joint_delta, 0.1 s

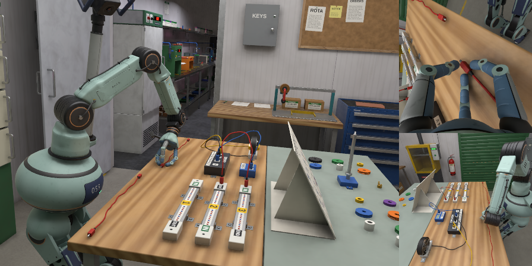R joints -54 46 100 -32 75 -12, 270 233 17, 0 -74 -67, 0 67 -74, 24, tips 0 -22 146, 18 8 145, -17 7 146. Torso joints 277. Base. Camera 754 -1245 561, -21 95 -25, 97 23 5

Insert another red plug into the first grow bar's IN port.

R504503506496492502498t500505500i497501501m503501501 B500500500
